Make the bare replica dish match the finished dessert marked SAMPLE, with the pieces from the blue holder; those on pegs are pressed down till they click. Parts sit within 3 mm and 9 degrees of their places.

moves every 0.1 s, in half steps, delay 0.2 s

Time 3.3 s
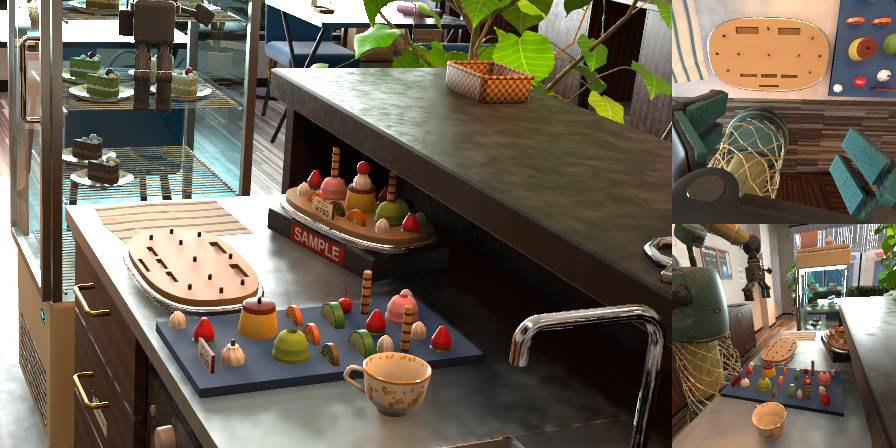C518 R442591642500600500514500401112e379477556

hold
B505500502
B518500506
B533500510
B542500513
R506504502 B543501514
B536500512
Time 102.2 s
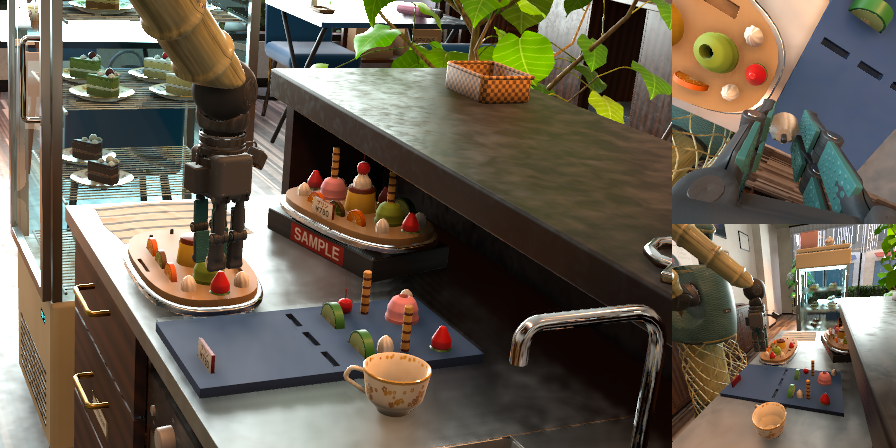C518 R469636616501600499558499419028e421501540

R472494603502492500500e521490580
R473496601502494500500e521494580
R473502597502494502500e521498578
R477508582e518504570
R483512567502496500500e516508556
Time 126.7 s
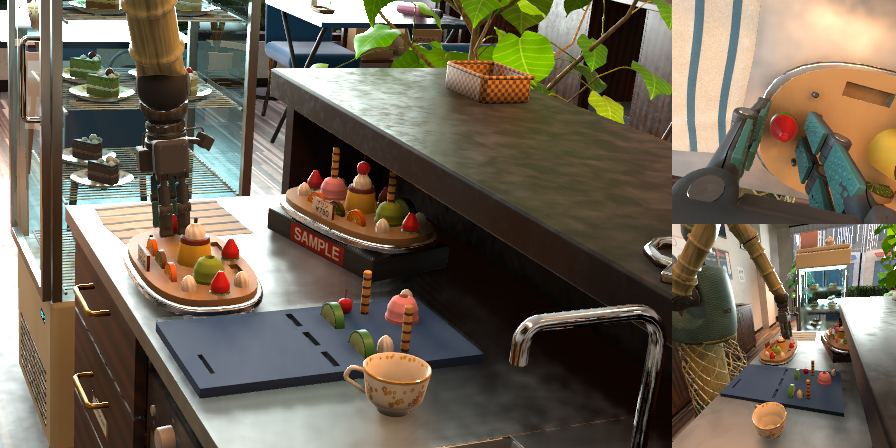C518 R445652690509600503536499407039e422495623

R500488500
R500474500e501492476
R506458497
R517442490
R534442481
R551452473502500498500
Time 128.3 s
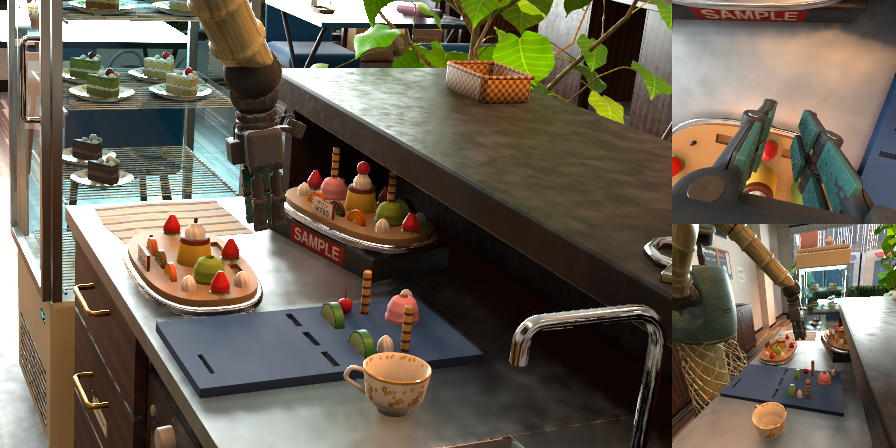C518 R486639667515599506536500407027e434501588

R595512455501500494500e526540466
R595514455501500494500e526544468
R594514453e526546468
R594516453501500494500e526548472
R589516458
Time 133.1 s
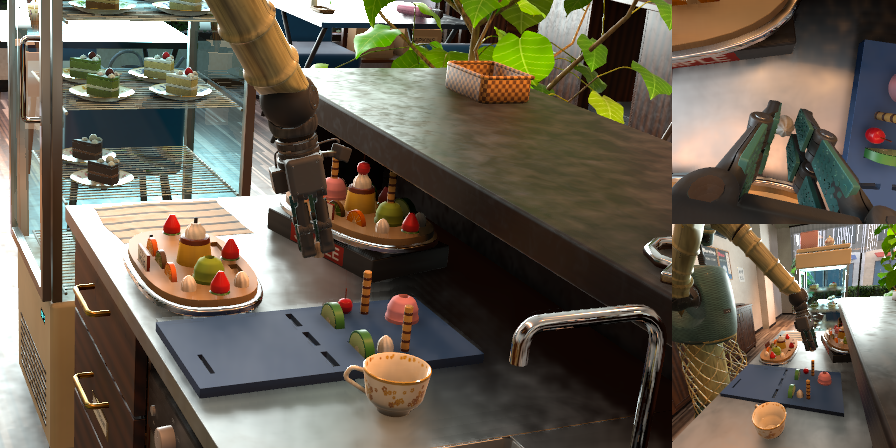C518 R502645662525597505522499402018e436503594

R412492552500512502500e455464571
R412494550500510502500e451468571
R414496550500510500500e449472572
R416500550500510500500
R420504547498510502500
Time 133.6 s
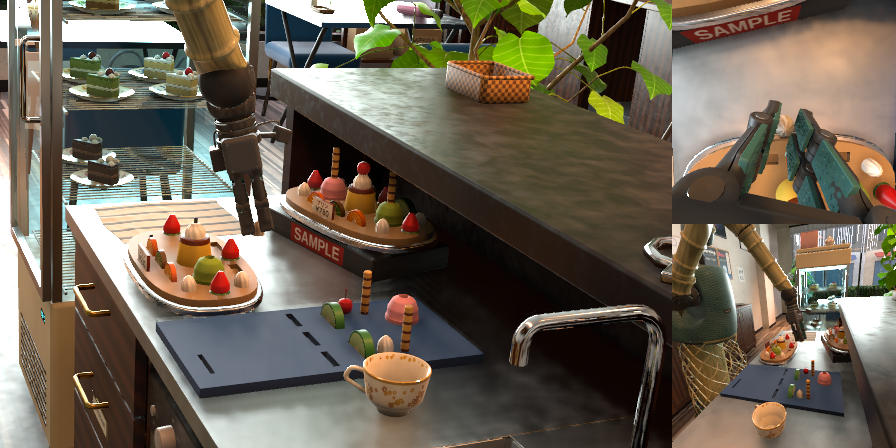C518 R478643676525597502511500401018e422492615

R431510542500508502500
R446514534500506500500
R466518519500504500500
R483520508
R494512503
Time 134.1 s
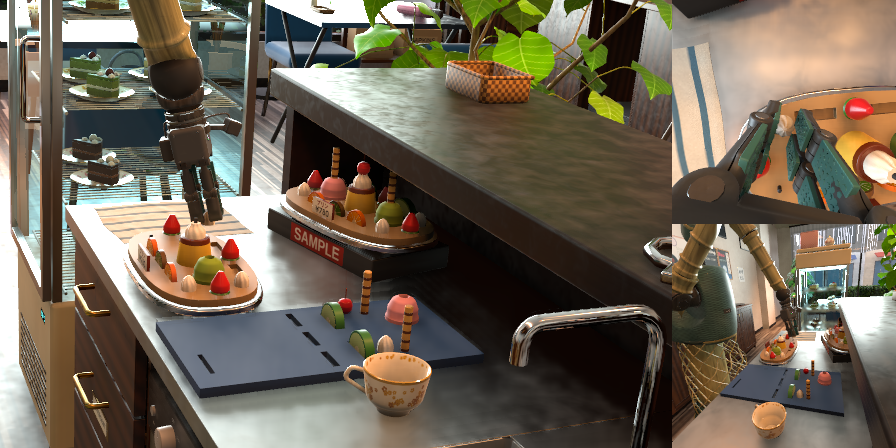C518 R458645688525597500503499400018e408488634

hold
R500500500
hold
hold
hold
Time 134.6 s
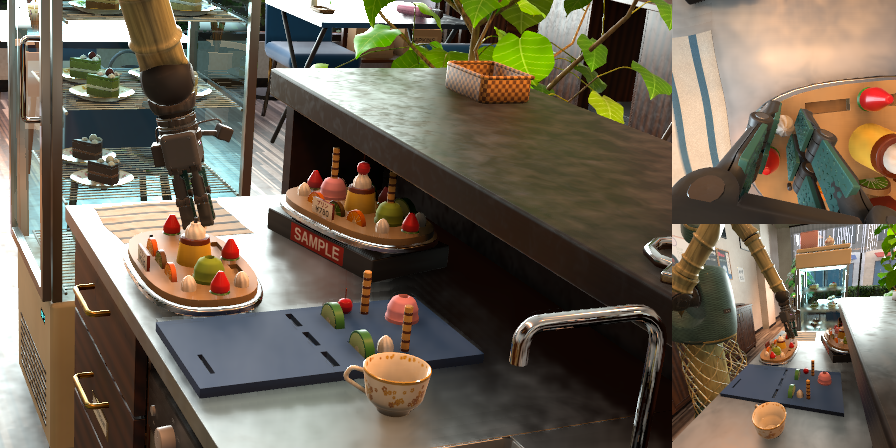C518 R455648689525597500502499400018e407489638

hold
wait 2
R500504498
R500508498
R500512500
R500512502e508510503
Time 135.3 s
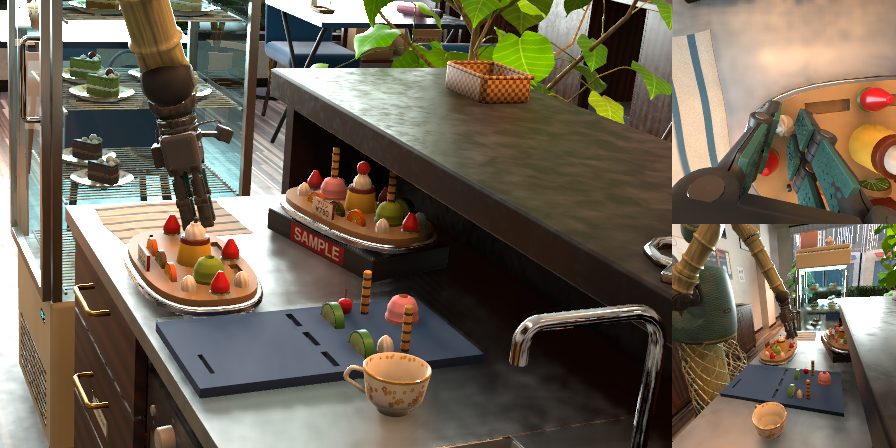C518 R456649689525597500502499400018e407489639

R500516500e512512500
R500520500e514514502
R500516500e512510500
R500520500e516514502
Re514512502
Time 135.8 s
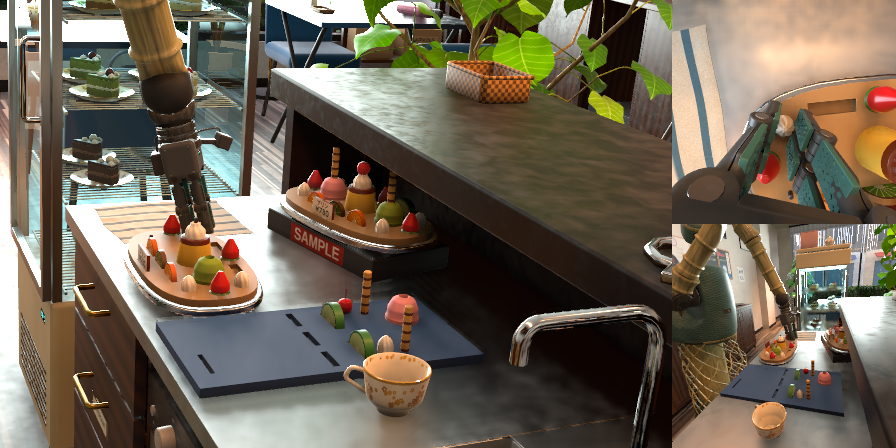C518 R455651689526597500502499400018e410491640

hold
R500508500
R500498498
R500496498
hold
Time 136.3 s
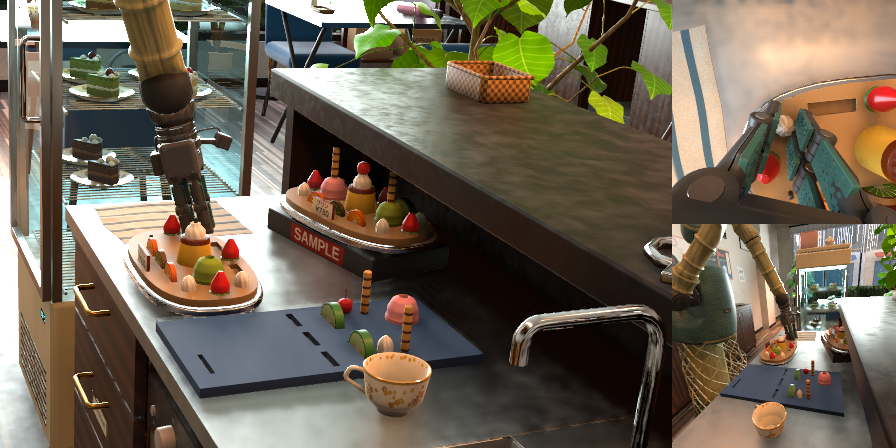C518 R455651689526597500502499400018e410491639

hold
R500496500500500502516
hold
hold
hold
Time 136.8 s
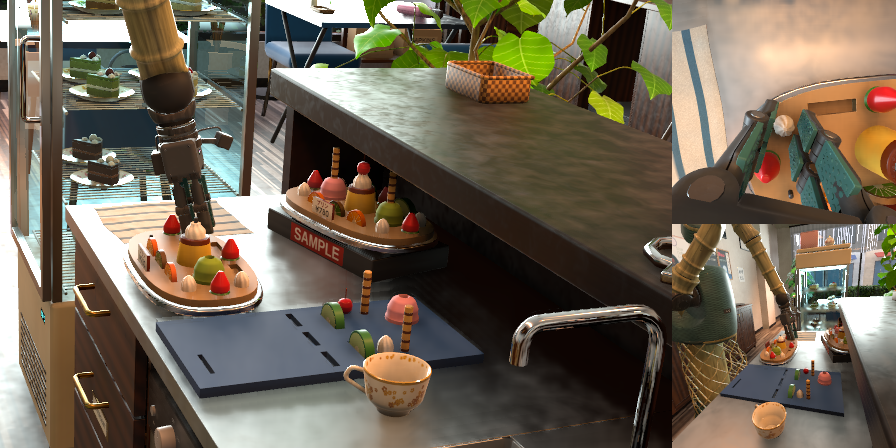C518 R456651689525597500502499400033e411491637

hold
R500498500
R500490498
R502480498
R509468493500498500500
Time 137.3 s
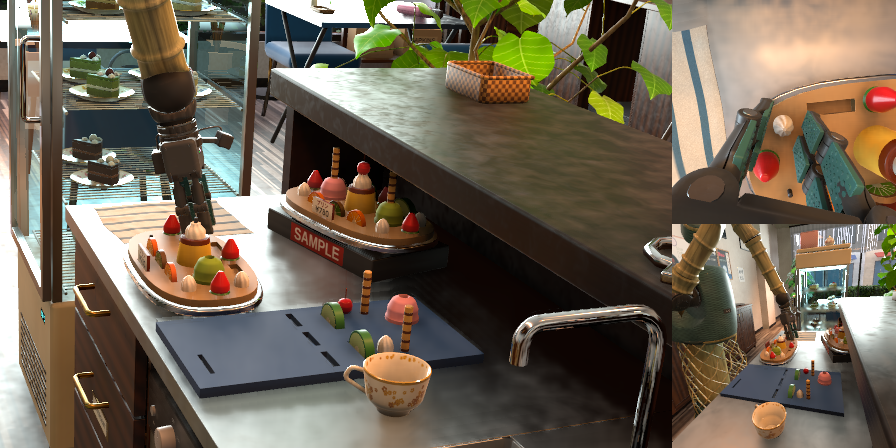C518 R456650689525597500502499400034e412491636

R524458483500496500500
R542460468500492502500
R562470453501488504500e552508394
R575482443499486504525e561522387
R580492439499486504500
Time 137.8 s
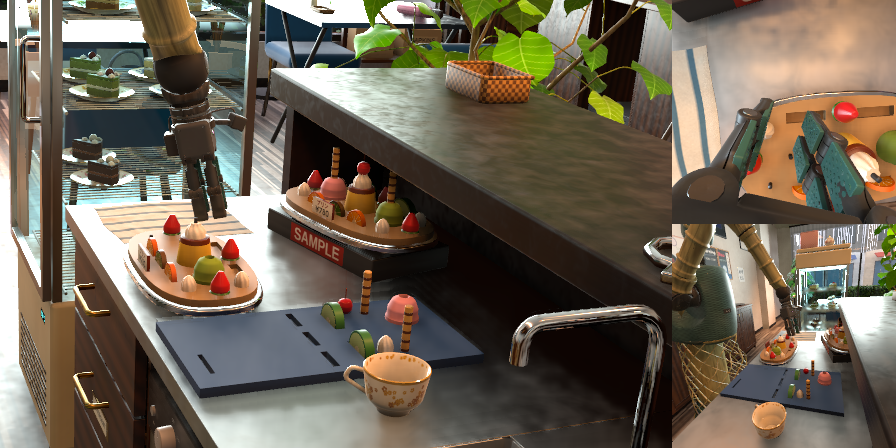C518 R462641684524597501507500400034e414488624

R578494439501486504500
R578494439499486504500
R578496439499486504500e542542407
R578496439499486504500e538544410
R578496439499486504500e533544417
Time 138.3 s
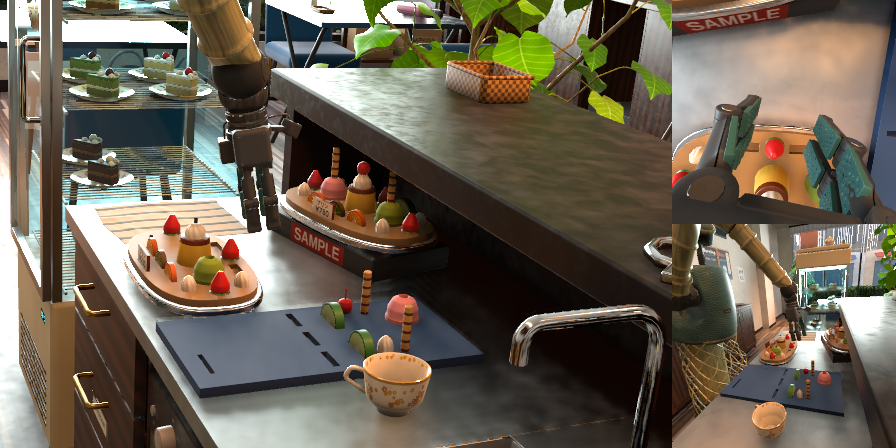C518 R484639666519598503521499402059e430496594

R579494441498486502500e528544426
R578494439498486502500
R580496439498486502500
R580496439498486502500
R579496441499486504500e519548449
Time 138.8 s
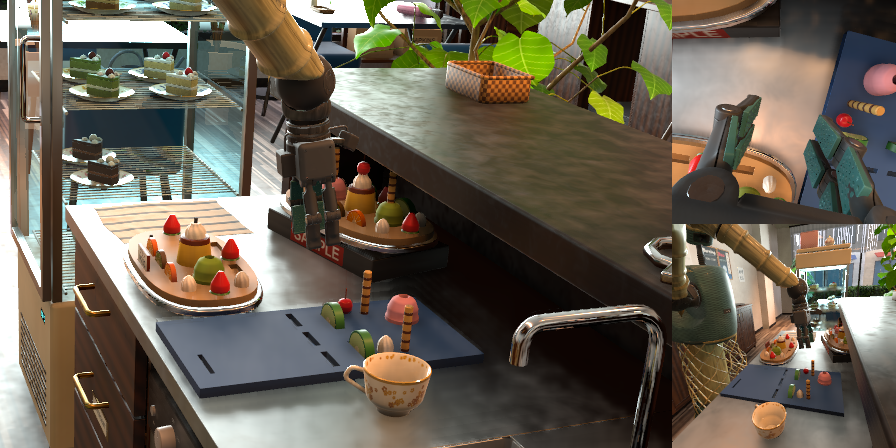C518 R506637649514599504534499406059e439509571

R579496441499486504500e520552455
R578500439498486502500e519548465
R569504446498486502500e517542475
R557506456498488500500e516536486
R542510468498492500500e513530492
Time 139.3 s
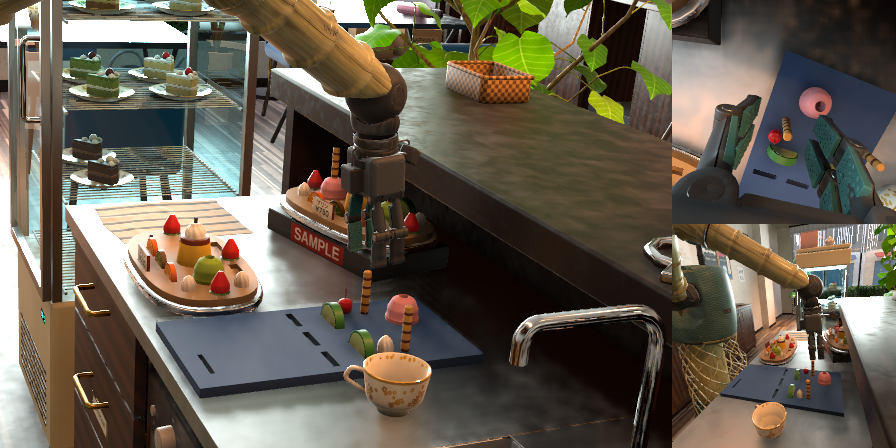C518 R530637631508600505548500412059e445525557

R526514482e510522501
R513512494
R504506499
hold
hold
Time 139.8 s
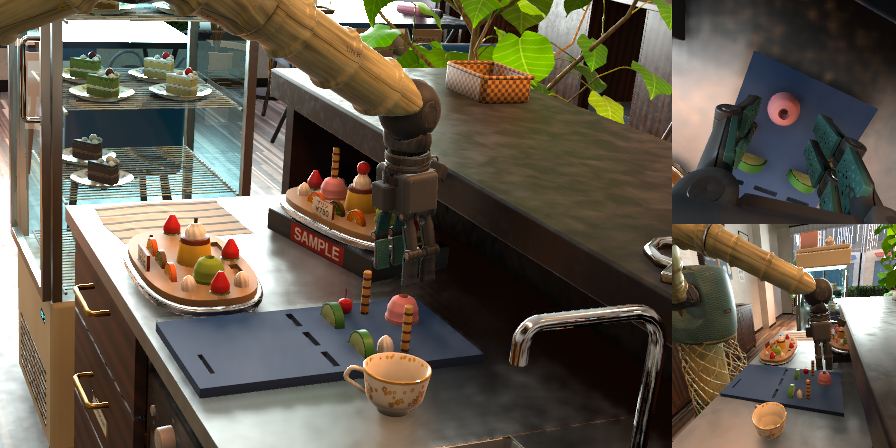C518 R537640626508600504551500414059e448530556

hold
hold
R498498502
hold
hold
hold
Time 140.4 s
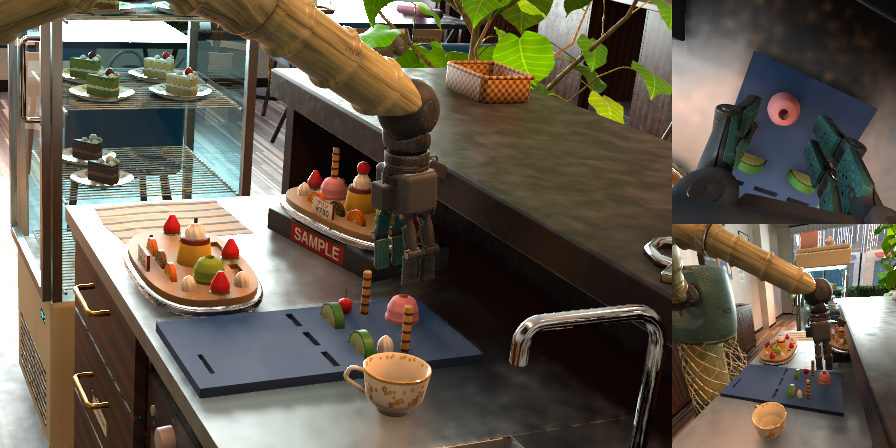C518 R536640626508600504551499414059e447530556

R500516502
R502532502
R505544503
R505546503
R502544502e513526504
R502534502e510522501
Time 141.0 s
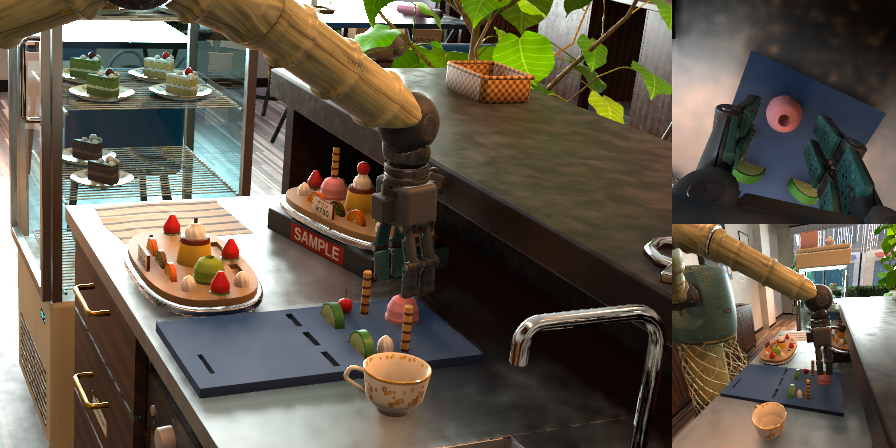C518 R537647627508600504551500414059e450534559

R500524500
R500512502
R498504502
hold
R500500500
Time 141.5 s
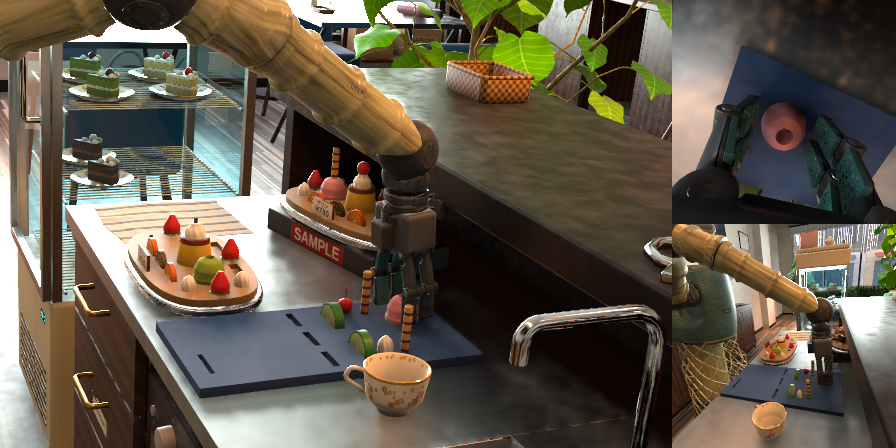C518 R538655627508600504551500414059e452538559

R500500500500498500474
hold
hold
hold
hold
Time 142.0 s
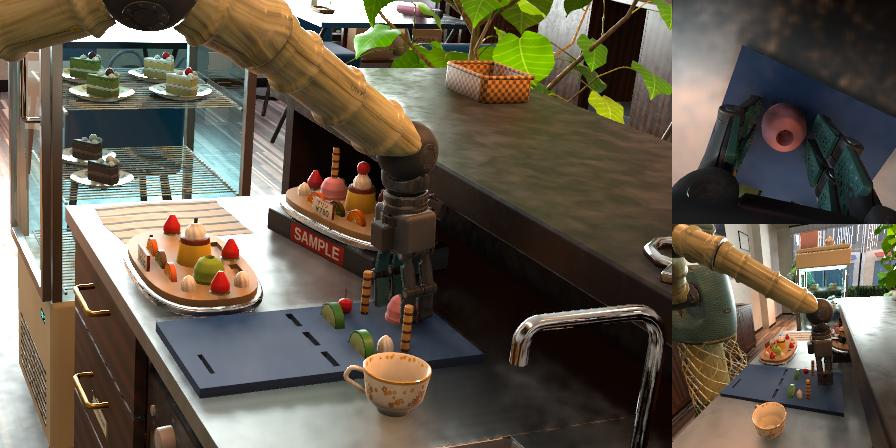C518 R538655627508600504552500415048e452538559

hold
R500496500
R498484500
R498468500
R496442499
R492422497e480462485
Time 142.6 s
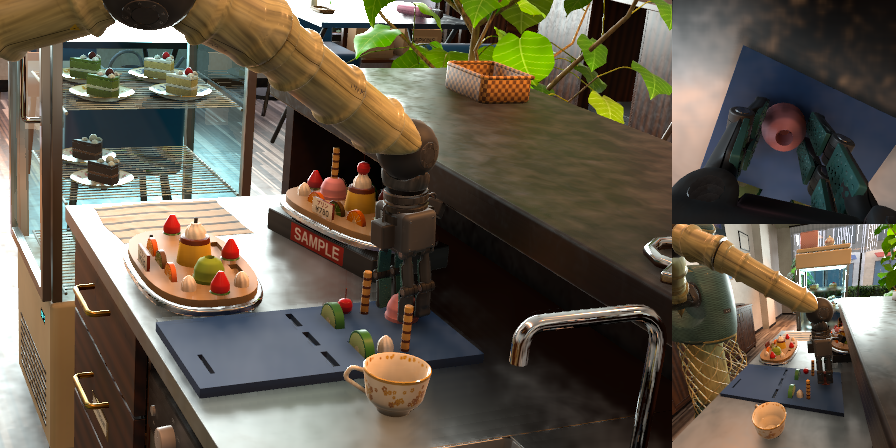C518 R537653627508600504552500415044e451536559

R484416500500498500500e475458481
R475422507500494500500e475460483
R462432519498486500500
R447446529498480502500
R433460539500474502500
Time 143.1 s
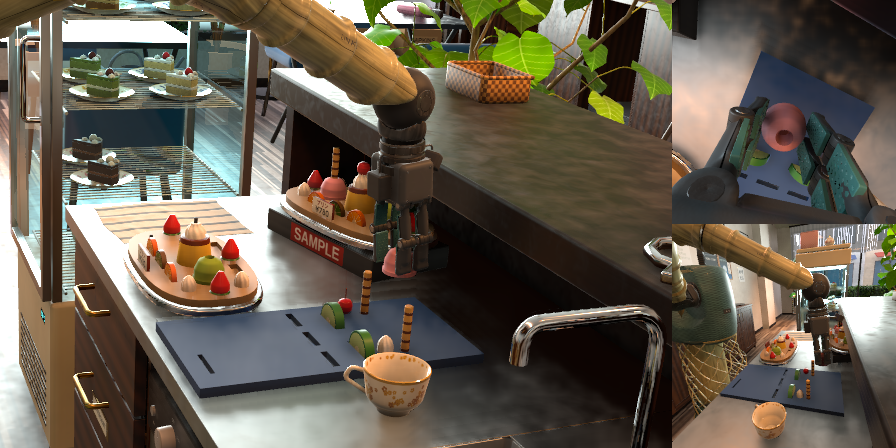C518 R533632627509600505555499416044e444524554

R420474547500468502500e482474486
R416486550500464500500e486482490
R414498552500464502500e489484495
R415502554500466502500e492488503
R413506554500464502500e495490507
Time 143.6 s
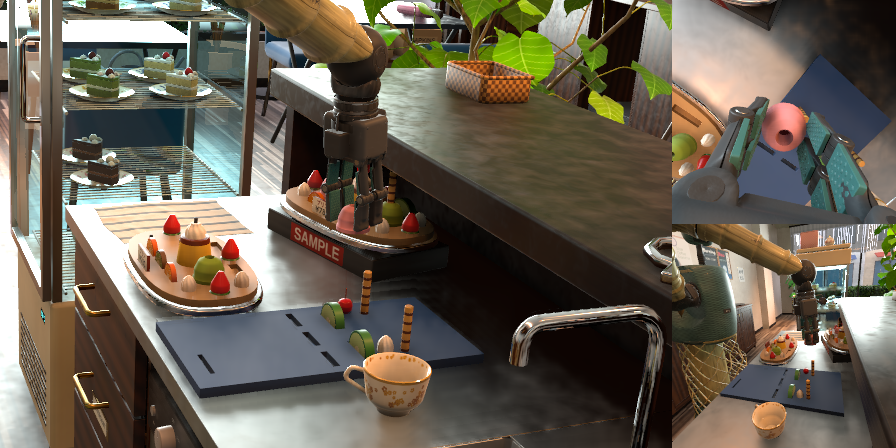C518 R515625638507600506574499433044e440517552

R412508552500464502500e497492508
R414506552500464500500e499494510
R415510554500464500500
R413512554500464502500
R413512554500464502500
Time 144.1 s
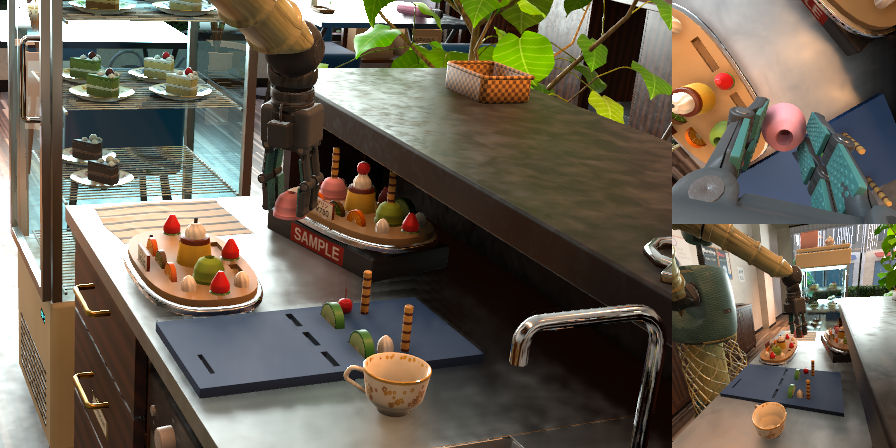C518 R489627654504600507594499465044e438514556

R414514552502466502500e509502525
R416522552500466502500e512506531
R418528550500466502500e513508539
R424536547500468500500e516512542
R431542542502472500500
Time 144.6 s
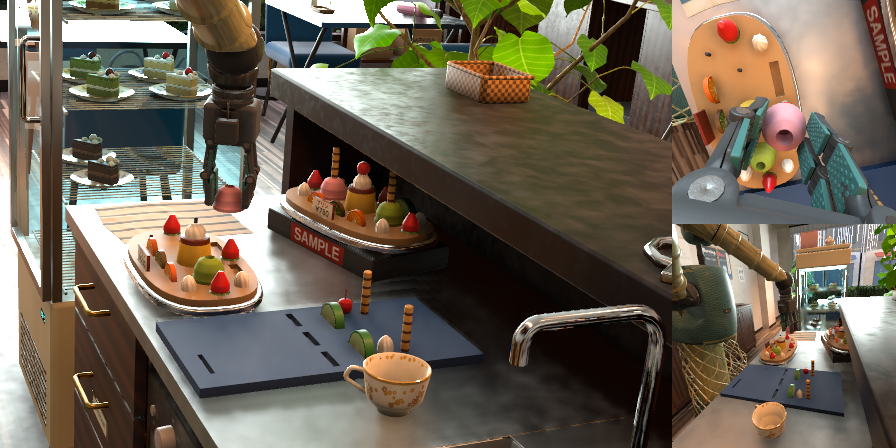C518 R467631667501600508600499495044e440513563

R448548531502480502500
R466550521500486502500
R481544511
R492532503e512516513
R498518500
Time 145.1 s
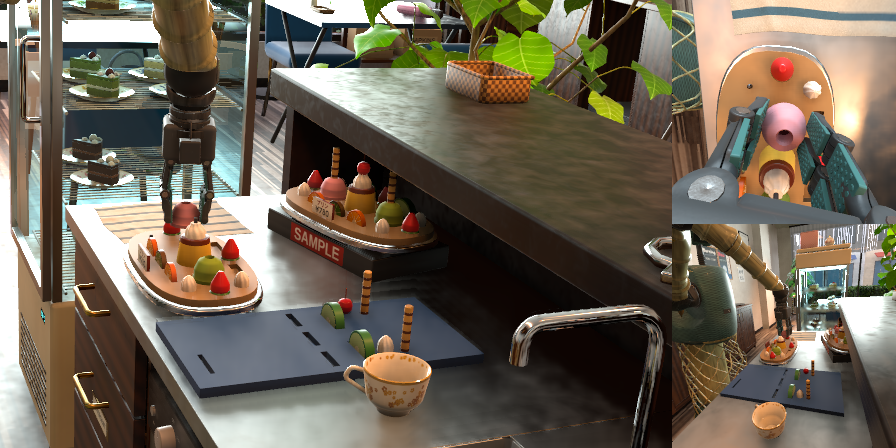C518 R451643677499600508598500518044e444517575

hold
hold
hold
R498502500
R498508500
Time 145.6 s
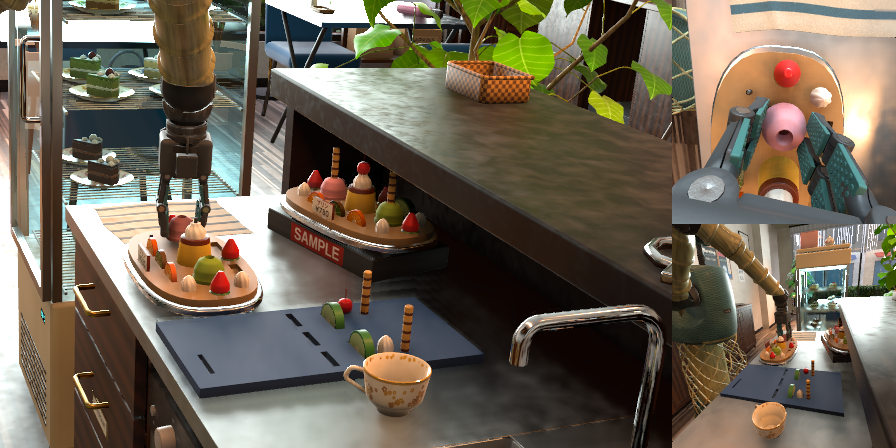C518 R450648677499600508598500519044e446519577

R500510500
R500512500
R500514500
R500516500
R500516500
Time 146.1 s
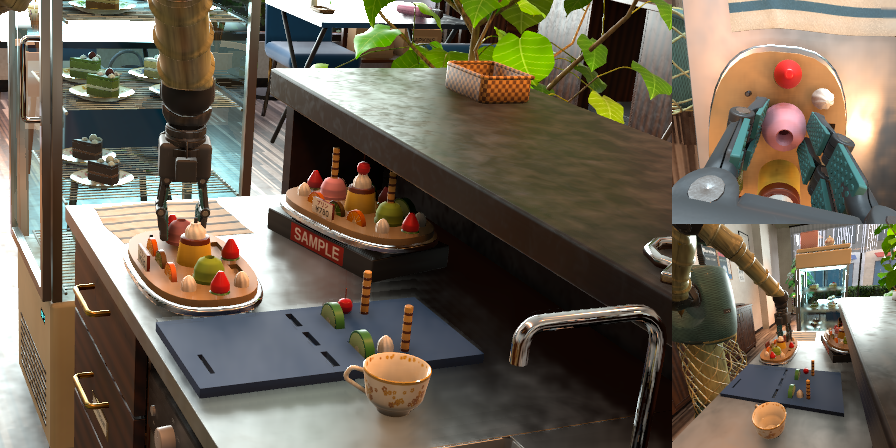C518 R450650678499600508598500519044e446520578

R500522500
hold
hold
R500510500
R500500500e499502496
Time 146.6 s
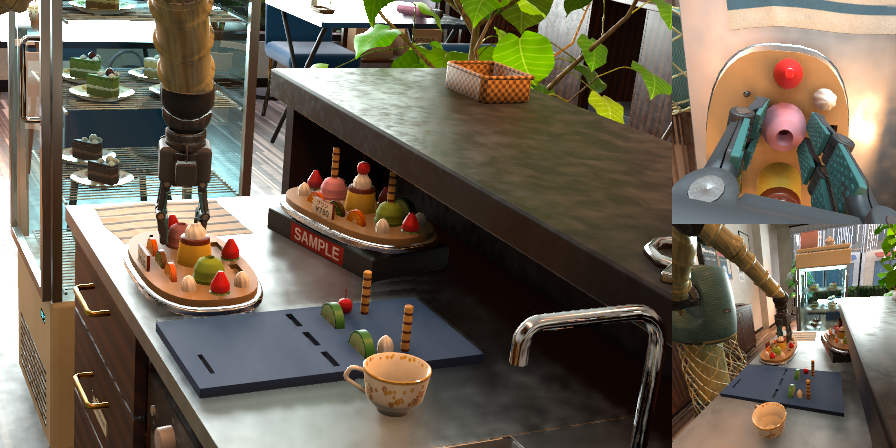C518 R450651677498600508598500519044e447520578

R500496500
hold
R500496500500498498500
hold
hold
hold
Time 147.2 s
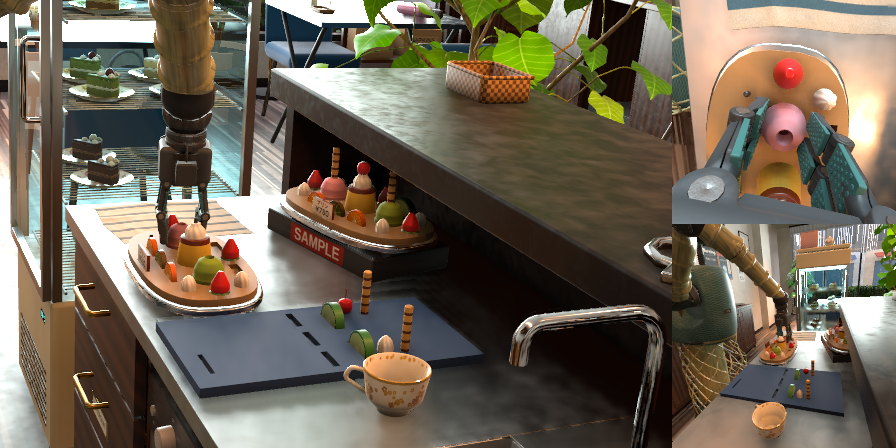C518 R450651677498600508598500519044e447521578

R500494500
hold
hold
R500494500500500498512
hold
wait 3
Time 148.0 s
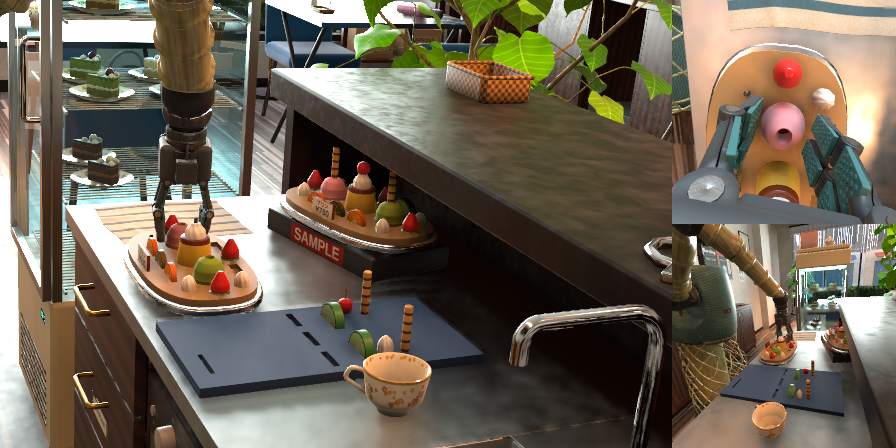C518 R450650677499600508598500520056e446520578

hold
R498490500
R500476500
R505460495500502500500
R513446490500504500500e485482466
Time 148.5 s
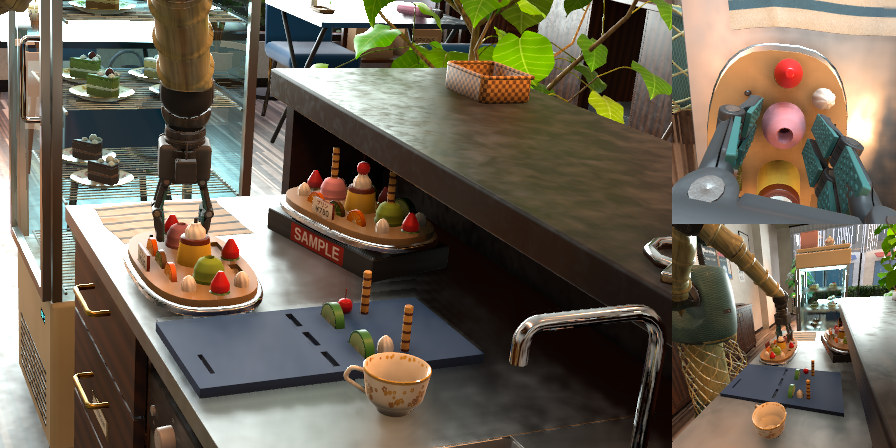C518 R450649677499600508598499520056e445519577

R522440481500506500500e484482456
R536442471500510500500e481482452
R551450459498514500467e481486452
R563462447498518500500e485496448
R573472442498520500500e487500447
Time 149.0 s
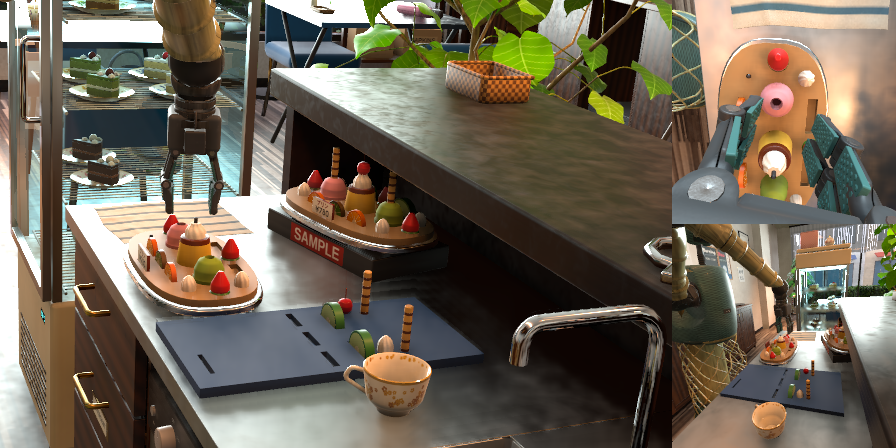C518 R457634672500600508599499513056e440513565

R574482437496522501500e490504453
R576490437496522501500e492508459
R576496437498522500500e495510462
R576498437498522498500e495510466
R576500435496522499500e498512470
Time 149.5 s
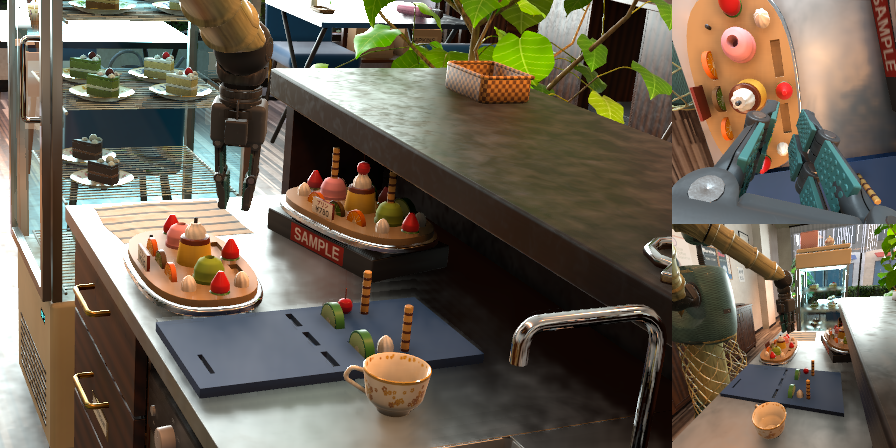C518 R477628655500600506600500493023e438515551

R576500437496520501500e499514476
R578502437496520501500e499514478
R576504437498522498500e502516482
R576502437498522498500e502514484
R576502435496522499500e504516487
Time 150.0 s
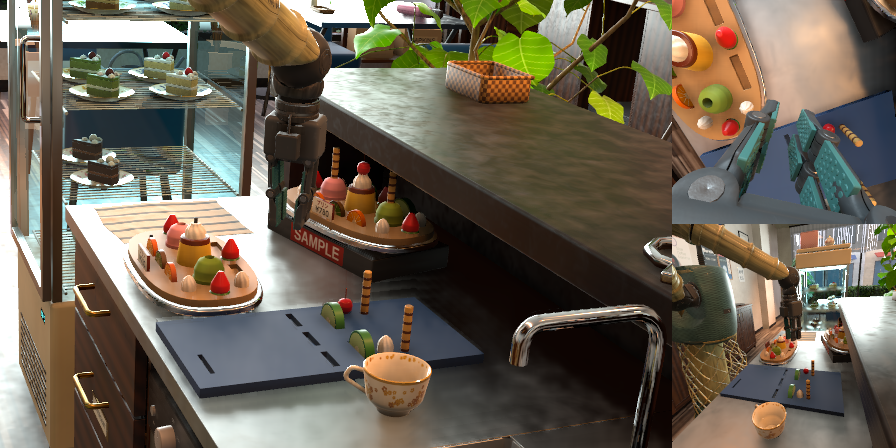C518 R498628637501600504596500473023e438520544

R576502437496522501500
R576506439498520500500
R578510437498520498500
R576510437498522498500e514526498
R572514440498522500500e516532500
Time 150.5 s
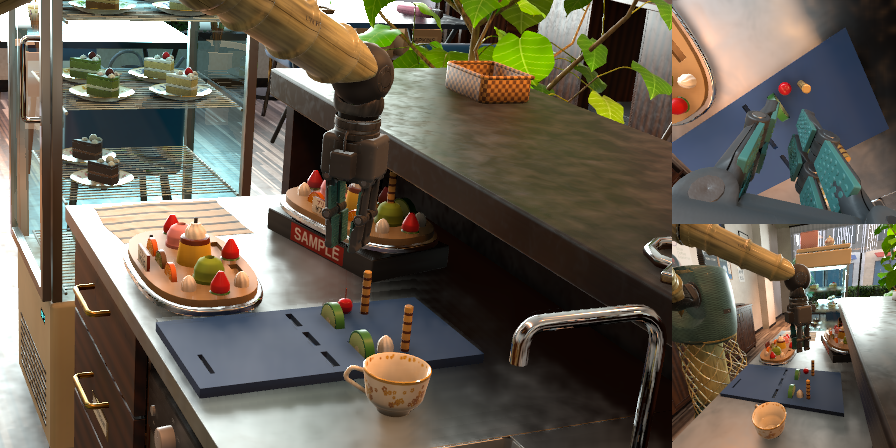C518 R517629621500600502590500455023e439524542

R565520445496518501500e517530506
R556526454498516498500e517528508
R540528468498512498500e515526506
R520526483
R507518495500502498500
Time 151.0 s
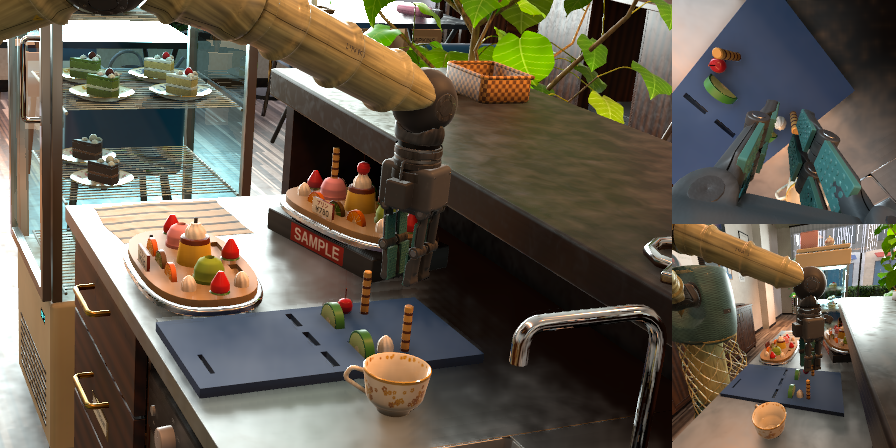C518 R538635604500600500579500439023e445534543

R500508500
hold
hold
R498520502
R498542502
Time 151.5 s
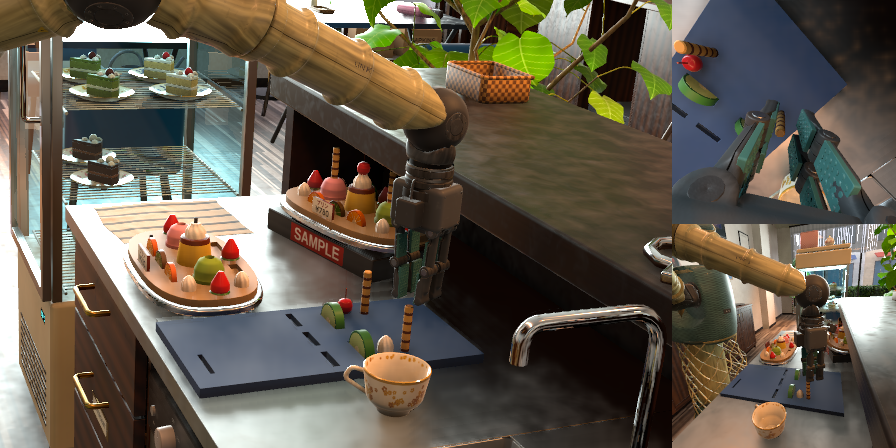C518 R539638602501600500578499437023e445535543

R500550502
R500542502
R498530500
R498516500
R500506502
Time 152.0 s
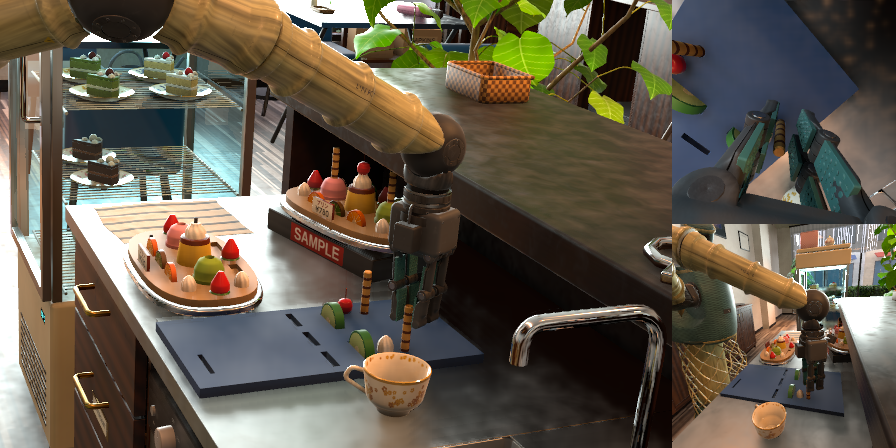C518 R539649602500600500578500437023e448540544

hold
hold
R498498500500500500477
hold
hold
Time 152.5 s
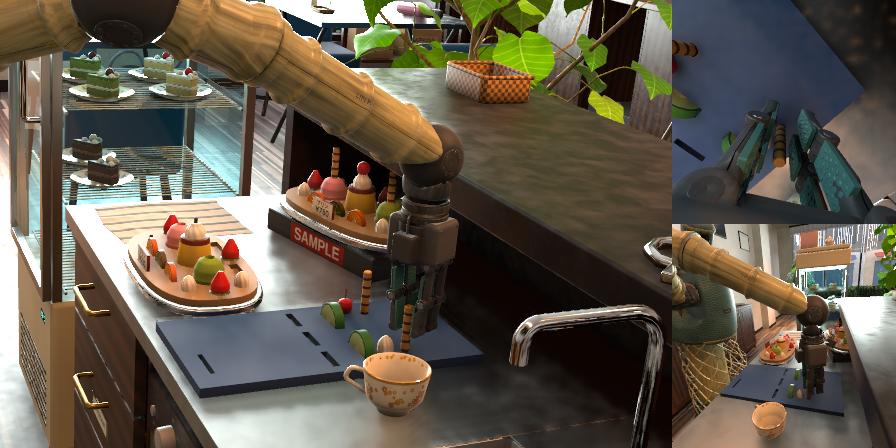C518 R539650602501600500578499437023e448540545

hold
hold
R500498500
R500496500
R500484502
R496470503e495490495
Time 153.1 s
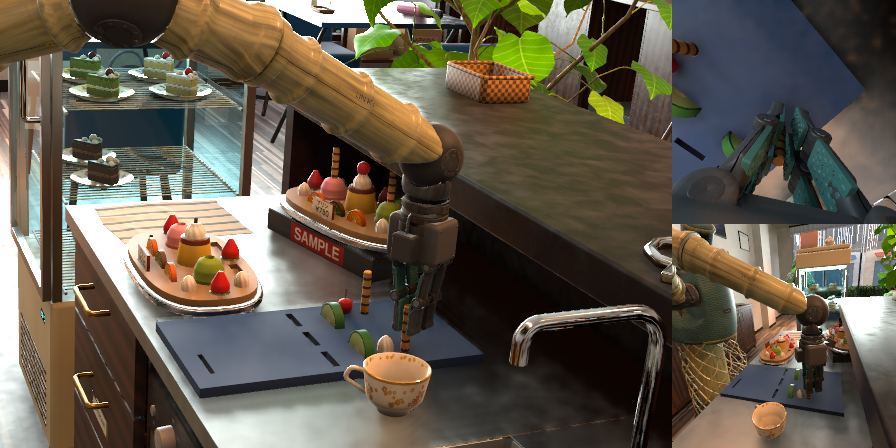C518 R539650602500600500578499437010e448540544

R489456508e489480491
R478448513e485470492
R457448524e478460489
R438454537e475454491
R425466545e475454493
